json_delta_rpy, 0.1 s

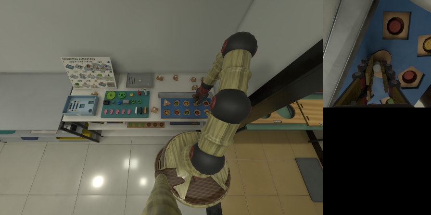R 488 -219 860, 1 0 -100, -95 -32 0, 15. Base. Camera 38 178 1866, 41 -7 -91, -17 -99 0

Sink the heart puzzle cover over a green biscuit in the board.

{"arm": {"position": {"x": 0.1, "y": 0.3, "z": -1.6}, "rotation": {"roll": 0.1, "pitch": 0.1, "yaw": 0.0}, "grip": 0.19}}
